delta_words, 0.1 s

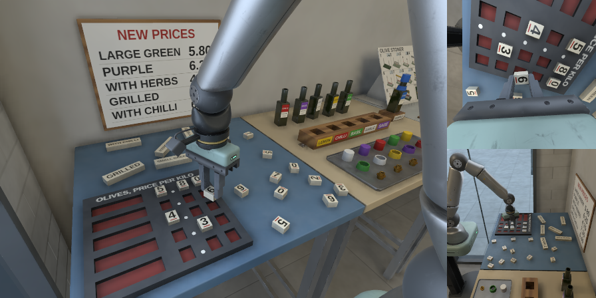R -18 352 426, 0 100 0, -77 0 63, 29. Base. Camera 413, 1 50 86, 100 -2 0

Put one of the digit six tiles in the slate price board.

R left 62 near 3 cw 13 close 10 B500500500
